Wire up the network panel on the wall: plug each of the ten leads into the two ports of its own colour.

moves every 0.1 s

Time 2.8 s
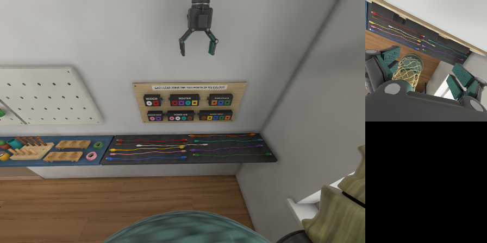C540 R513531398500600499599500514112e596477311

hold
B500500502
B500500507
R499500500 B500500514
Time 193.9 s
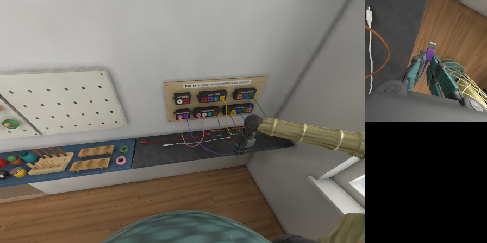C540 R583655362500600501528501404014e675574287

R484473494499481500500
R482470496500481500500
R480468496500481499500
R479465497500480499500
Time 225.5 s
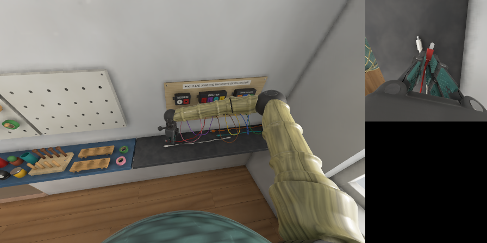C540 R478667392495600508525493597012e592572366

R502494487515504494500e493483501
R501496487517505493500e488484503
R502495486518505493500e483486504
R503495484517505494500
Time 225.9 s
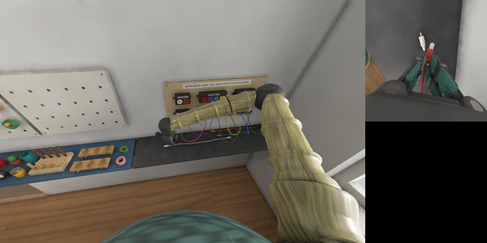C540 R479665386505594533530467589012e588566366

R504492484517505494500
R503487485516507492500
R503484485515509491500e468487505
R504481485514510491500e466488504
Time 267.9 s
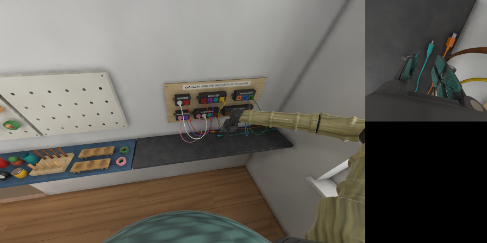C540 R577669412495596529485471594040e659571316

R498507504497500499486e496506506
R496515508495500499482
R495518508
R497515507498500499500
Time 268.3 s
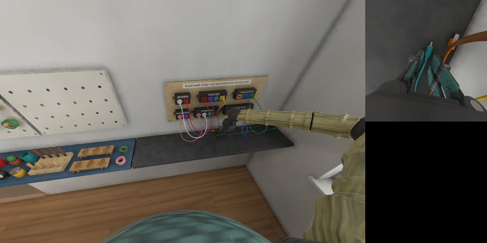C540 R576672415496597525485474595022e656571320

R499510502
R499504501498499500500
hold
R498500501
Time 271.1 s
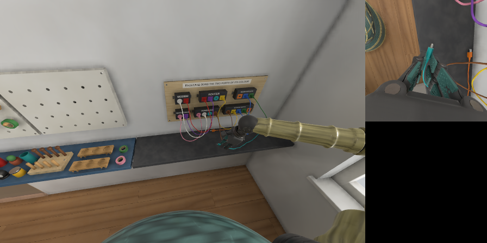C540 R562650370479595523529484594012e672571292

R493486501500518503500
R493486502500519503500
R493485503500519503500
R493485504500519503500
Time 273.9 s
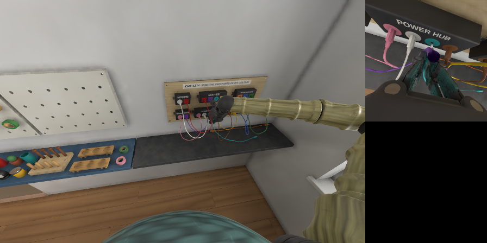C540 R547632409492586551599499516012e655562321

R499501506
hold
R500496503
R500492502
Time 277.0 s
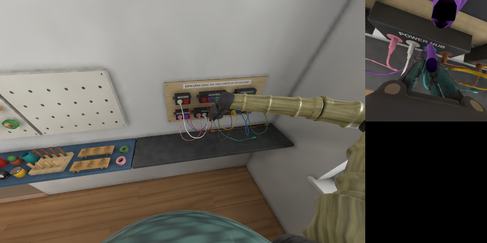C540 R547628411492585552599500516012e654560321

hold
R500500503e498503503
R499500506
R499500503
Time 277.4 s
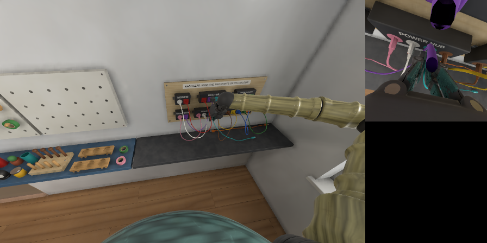C540 R546628412492585551599500517012e654561322

R500500500500501500518
R499500500
hold
hold
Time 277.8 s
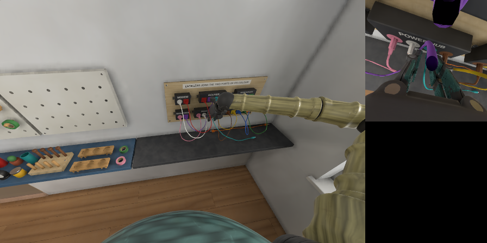C540 R546628411492585552599500516030e654561322

R500499500
hold
hold
hold
hold
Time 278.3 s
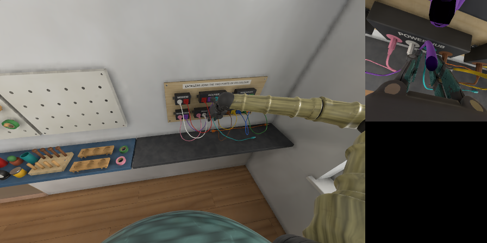C540 R547628411492585552599500516030e654561322

R501496490
R503492479
R505488472
R507487469
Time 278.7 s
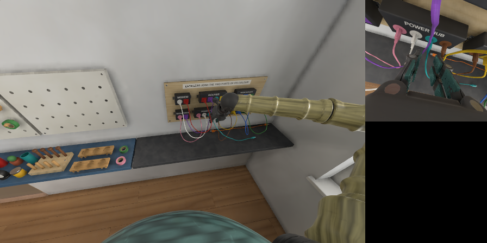C540 R548625402492585552599500516030e657561317

R512485468498501499500e516503477
R520482466497502499500
R527478464496503500500
R532475462495504500500
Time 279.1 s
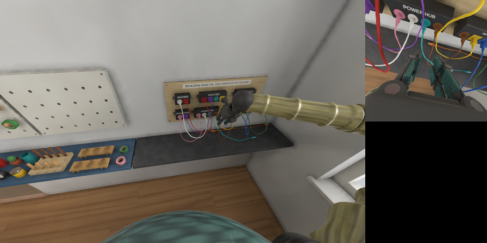C540 R558616387494587549599500512030e666562304

R534475461495504499500
R533476462495504499500
R534478462495504500500
R538480462495504500500
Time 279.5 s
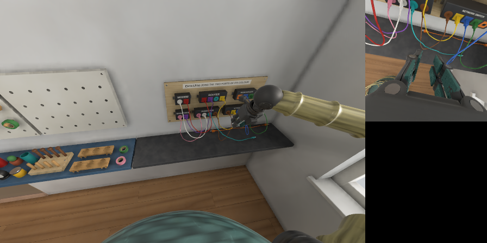C540 R571607373496590544600500507030e675567285

R542488464494505499500
R544497467494506499500
R547507473494508499500
R548516479494511500500
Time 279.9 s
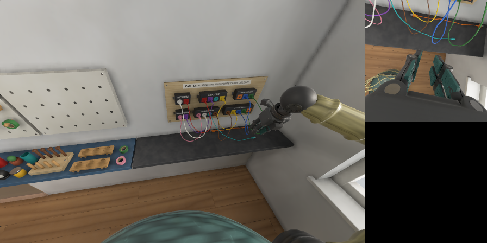C540 R593606358501593536600500497030e681579264

R546525486495514501500
R545532490495517501500
R543537494495518501500e501514469
R540539498496517501500
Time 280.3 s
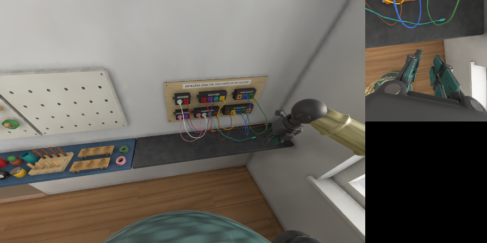C540 R611620354506596529596502473030e682588248

R538542501497515501500
R537543503497514501500
R535543506497515501500
R533544510497516501500
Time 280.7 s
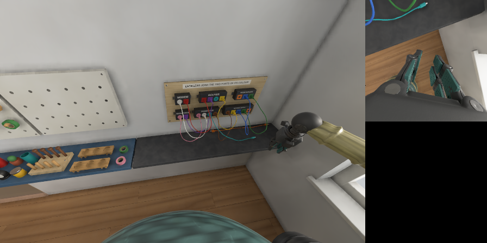C540 R627639356510597522588502452030e682591240

R530544516496516501500
R527543522496518501500
R521539529496519502500
R515534534496519503504
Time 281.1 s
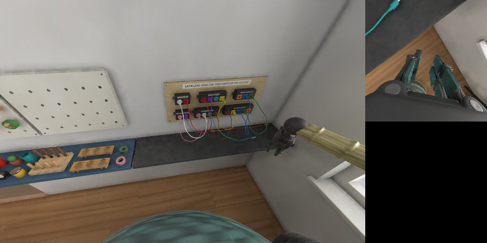C540 R638657367512598513572500431030e682588249

R508527539497518504500
R501521542497518505507
R494516547497518505500
R488511550497518505500
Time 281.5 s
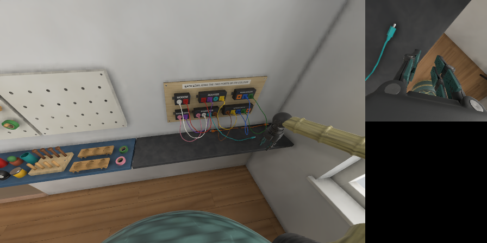C540 R637666385507600505550500414037e678579272

R483506552498517505500
R481502549498515505503e480487556
R482499540499512504500
R485499528499508503500
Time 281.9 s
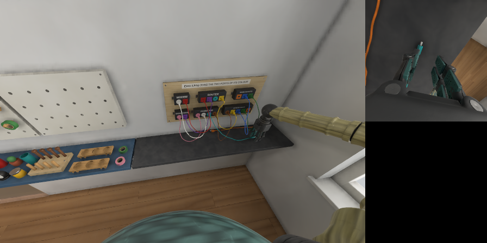C540 R630668404501600500532500405040e669572295

R492498514
R498498504
R500500499501500500500
R501500500
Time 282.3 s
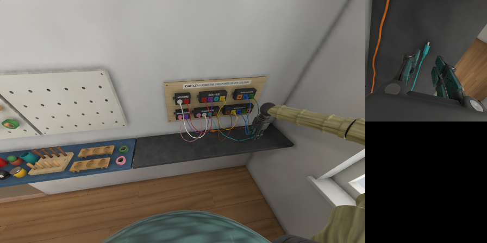C540 R630667407500600500530500405040e669572300

hold
R501500499
R500499498
hold
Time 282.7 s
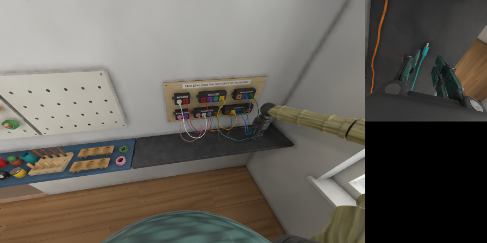C540 R630667406500600500530500405040e668572299

hold
hold
R497508502500503500482
R496516505500505500500
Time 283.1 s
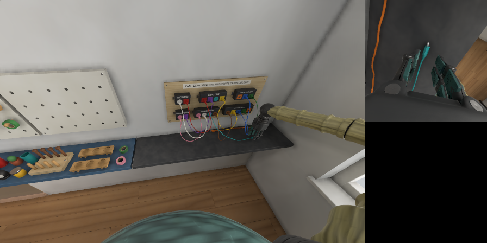C540 R630668407500600500529500404040e669572300

R497520505
R499517502500501500500
R499510499
hold
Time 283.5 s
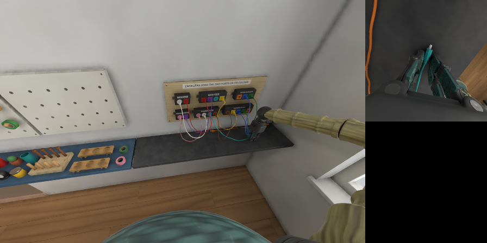C540 R629675408500600500526500403022e667572303

hold
R499501500500500500479
hold
hold
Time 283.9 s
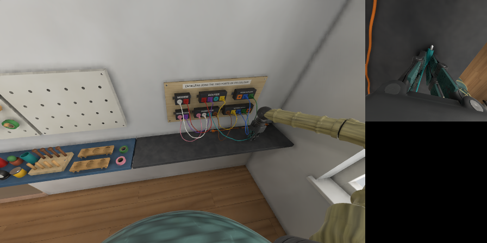C540 R629675408500600500526500403012e667572304

hold
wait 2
R499498500
R500490500
R500480497
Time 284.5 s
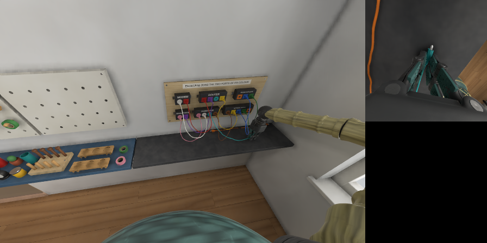C540 R629673408500600500526500403012e667572303

R502476486
R504478473500499500500
R508486459500498500500
R509493449500497500500
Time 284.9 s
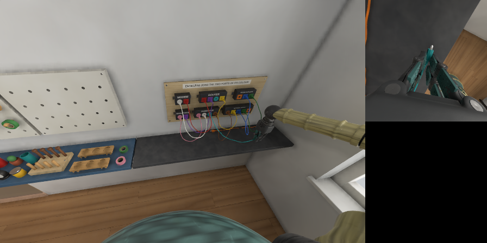C540 R632665395500600501527501404012e673573290

R505494445499496500500
R499491447499496500500
R490486455499493500500
R483481464499490500500
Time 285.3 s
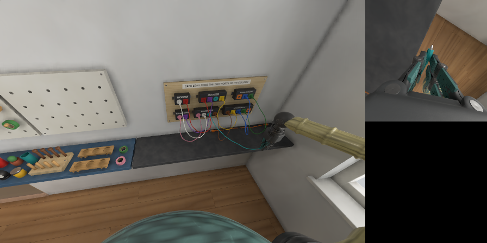C540 R631662376500600501534501406012e679581268

R478480474499485499500
R474480481499482499500
R471478487499481500500
R468476490499480500500
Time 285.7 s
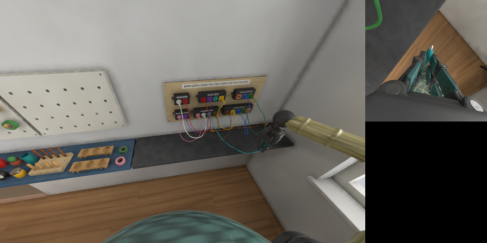C540 R619652366500600501559500419012e679582263

R465474492499480500500
R463473495500480500500
R463473499500480500500
R465473501499481500500
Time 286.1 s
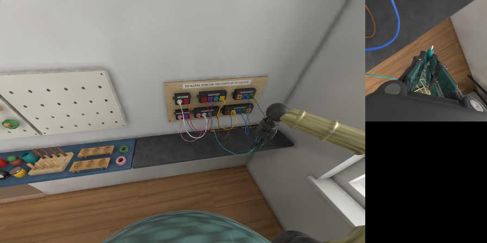C540 R604640365501600501580500440012e680578270

R466472504499481500500
R466471508500481501500e492485530
R464468512500482501500e489481533
R462466515500483500500e486475537
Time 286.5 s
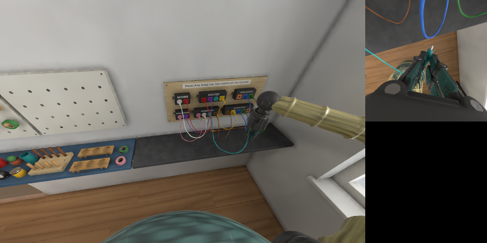C540 R589626368500600500594500465012e676570282

R463464520500484500500e483474540
R464465523500485500500
R466465527500485500500
R468465529500486500500
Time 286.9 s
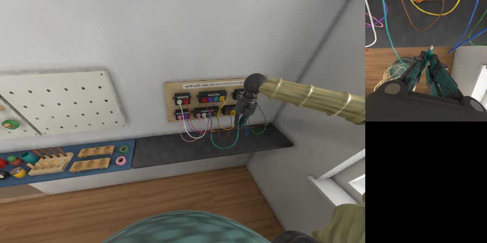C540 R574611379500600500599500487012e667559300

R468465530500486500500
R468465531501486500500
R469465532501486500500
R471469532500487500500e472481531
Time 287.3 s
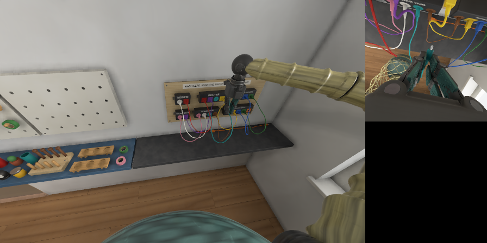C540 R561596393500600500600500508012e655547315

R477478532500490500500e474487528
R484489530501494500500e479492522
R491496527
R495501522
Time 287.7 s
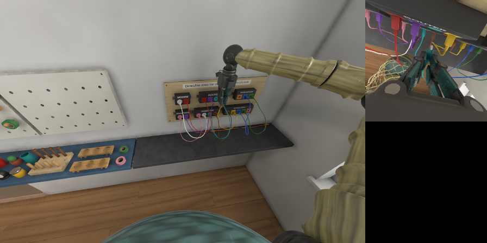C540 R554592405500600500599500516012e645542326

R498502513
hold
hold
hold
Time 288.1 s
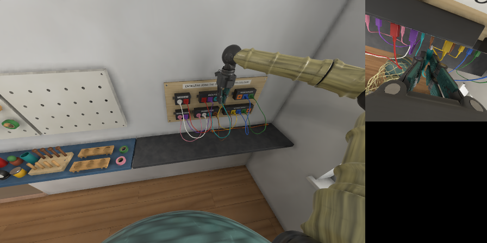C540 R554592408500600501599500516012e643541327

hold
hold
hold
R498506504499500500500
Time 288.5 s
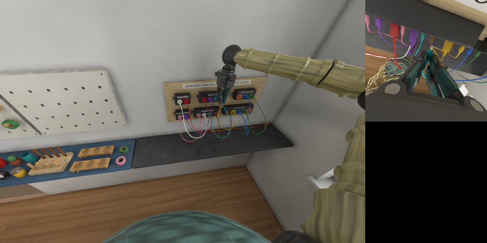C540 R554592408500600500599500516012e643542327

R496512509
R496513510
R497509508
R498503506
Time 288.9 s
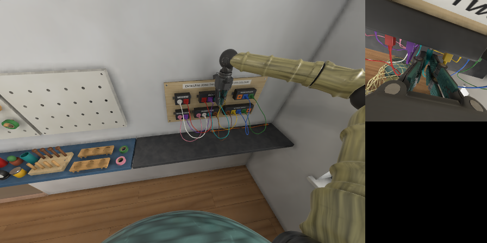C540 R553597412500600499599500516012e641542330

R498499505
hold
hold
hold
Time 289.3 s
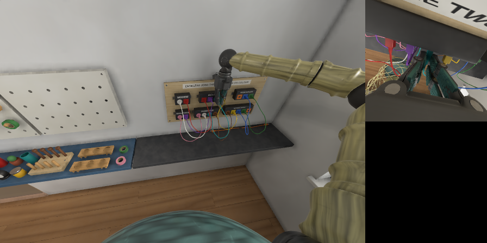C540 R552597412500600499599500516012e640542331

R499499502
R498498504
R499498506e497503504
R498498508
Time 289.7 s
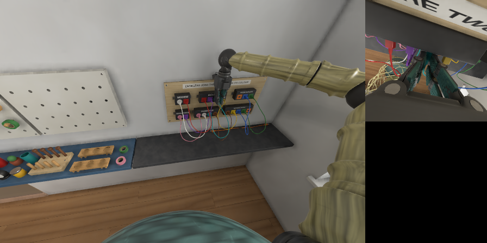C540 R552597413500600498599500516012e640542332

R497498510
R497499510
R498501507
R498502507
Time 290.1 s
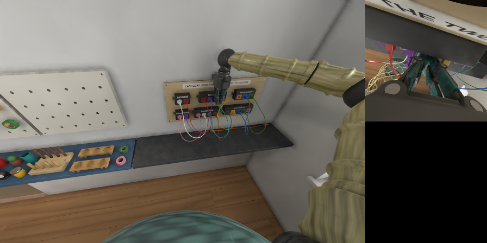C540 R552597415500600498599500516012e638543334

R498501507502500500500
R498500507
hold
hold
R498500503
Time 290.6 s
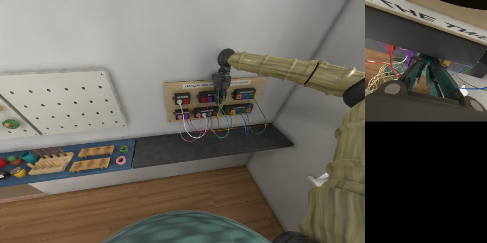C540 R552597415501600497599500516012e638542334

R499500499
R499500498
hold
R499499498
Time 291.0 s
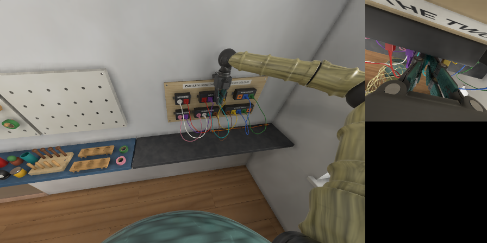C540 R552597414501600499599500516012e639542332

hold
R499499499
R499499504
R498500507
R499500505
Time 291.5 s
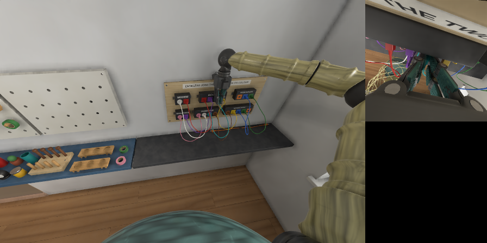C540 R552597415500600498599500516012e638542333

R500500500502500500518
R499500500
R499500500501500500500
hold
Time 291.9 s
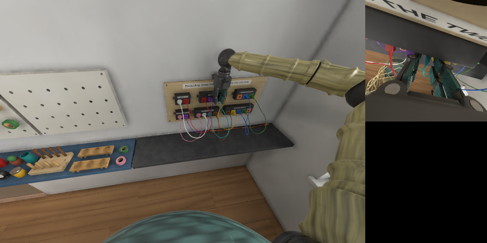C540 R552597414500600499599500516030e639542332

R500499499
hold
R500500499
hold
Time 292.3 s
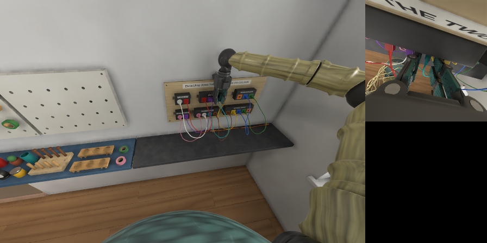C540 R552597414500600499599500516030e639542332

hold
R501491494e503500497
R502483487500499500500e507500493
R506482478501496499500
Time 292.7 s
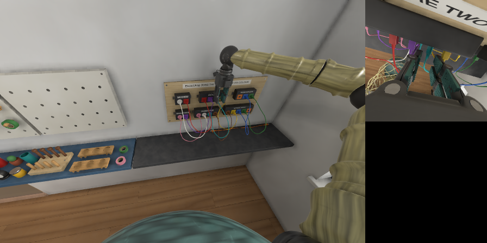C540 R553593410500600500598500517030e641542330

R510486472501491498500
R514492467502486496500
R517498463502483495500e523507476
R519500460502481495500
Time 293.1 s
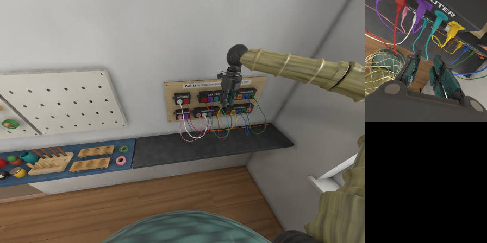C540 R560590396506600504592493538030e649542321

R521500460502481496500
R520501461502481496500
R518505462502481495500
R516510466502481495500e520517474
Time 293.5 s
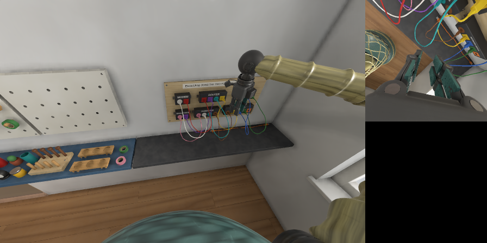C540 R568591379510599511577486562030e660547308

R514516470502482495500e518520477
R513523474502482495500
R511528476502481496500
R508533480503481497500
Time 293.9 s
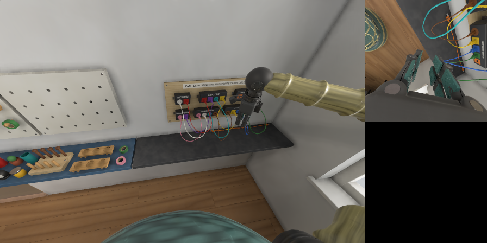C540 R574602368512598518556479580030e668556297

R506538484504482498500
R504544488505482499500
R503549490505481499500
R501552493504482499500
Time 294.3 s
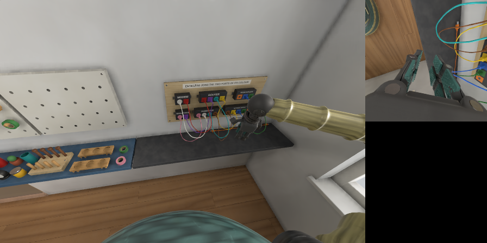C540 R576622363508596527531472591030e674566287

R499554497504482499500
R498554503505482499500
R498553508505482499500
R497548516505482499500
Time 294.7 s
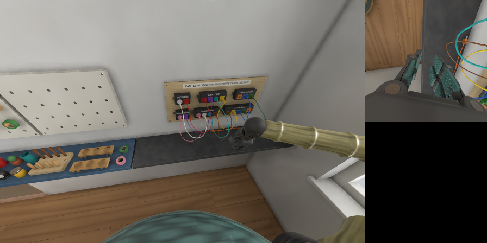C540 R575646365501594535505465594030e676573283

R495543525505482499503e498508510
R494538534506484500500
R495533541507489501503
R494525548508494501500
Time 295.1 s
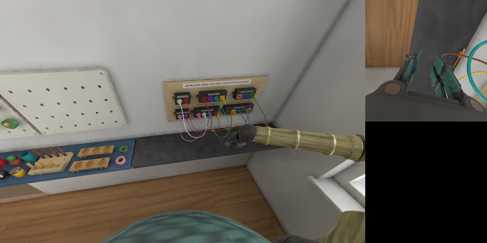C540 R573661380493591542486457589035e673574291

R493519552508498501500
R493513555508500501500e483499536
R493508557507500501505e483502534
R493504557507500502500e481498534
